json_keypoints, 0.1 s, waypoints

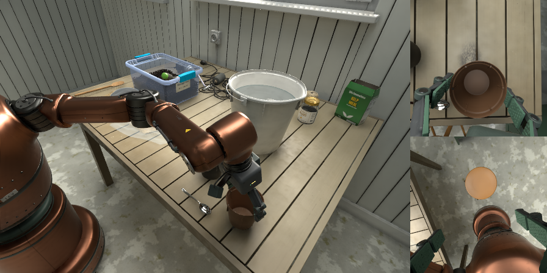R 508 48 386, 0 0 -100, 0 -100 0, 138. L 820 520 89, 7 26 -96, 97 -26 0, 103. Camera 995 171 602, -54 58 -61, 72 69 1
{"right": {"points": [508.6, 47.8, 506.4, 508.3, 126.8, 386.4, 508.3, -31.2, 386.4]}, "left": {"points": [812.0, 489.6, 204.9, 879.0, 504.5, 89.0, 760.5, 536.0, 89.3]}}

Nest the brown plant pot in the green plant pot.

{"right": {"points": [508.4, 47.9, 506.3, 508.3, 127.0, 386.3, 508.3, -31.0, 386.2]}, "left": {"points": [812.1, 489.5, 204.3, 875.4, 505.4, 88.4, 764.4, 534.9, 88.7]}}
